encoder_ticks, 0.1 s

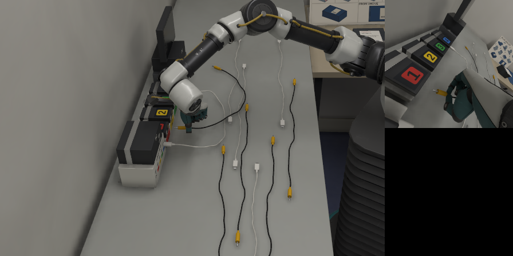R joints -32 133 66 -65 90 -42, 428 -556 889, 2 -3 -100, -86 -50 0, 0, tips 16 36 106, 19 49 108, 7 44 68, -10 41 60, -21 40 54. Torso joints 193. Base. Camera 1311 233 1815, -59 -52 -62, -61 79 -8
1685,3559,2798,1309,3071,1567,0,16,36,106,19,49,108,7,44,68,-10,41,60,-21,40,54,193,0,0,2048

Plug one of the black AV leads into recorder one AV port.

1691,3540,2795,1319,3108,1560,0,18,41,104,21,44,104,6,44,69,-10,41,61,-21,40,55,193,0,0,2048
